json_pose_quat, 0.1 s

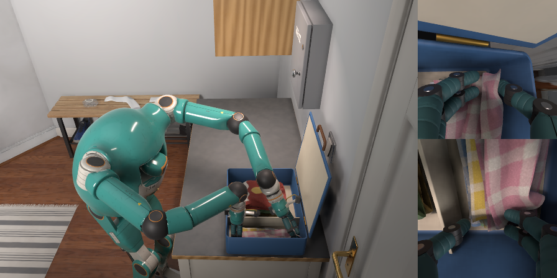R 533 -21 46, -6 13 -99, 39 -91 -14, 43, tips 0 -31 146, 12 30 147, -12 30 147. L 742 36 67, 60 -22 -77, 27 -85 46, 20, tips 0 19 146, 12 -18 147, -12 -18 147. Base. Camera 940 -883 1187, -41 69 -59, 88 48 -4
{"right": {"position": [0.533, -0.021, 0.046], "rotation": [0.068, -0.977, -0.200, 0.019], "gripper": 0.043, "thumb": [0.000, -0.031, 0.146], "index": [0.012, 0.030, 0.147], "middle": [-0.012, 0.030, 0.147]}, "left": {"position": [0.742, 0.036, 0.067], "rotation": [0.185, 0.917, 0.206, 0.288], "gripper": 0.020, "thumb": [0.000, 0.019, 0.146], "index": [0.012, -0.018, 0.147], "middle": [-0.012, -0.018, 0.147]}, "base": [0.000, 0.000, 0.000]}

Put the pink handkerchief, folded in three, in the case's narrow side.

{"right": {"rotation": [0.068, -0.977, -0.200, 0.018]}, "left": {"position": [0.741, 0.036, 0.068], "middle": [-0.012, -0.018, 0.146]}}
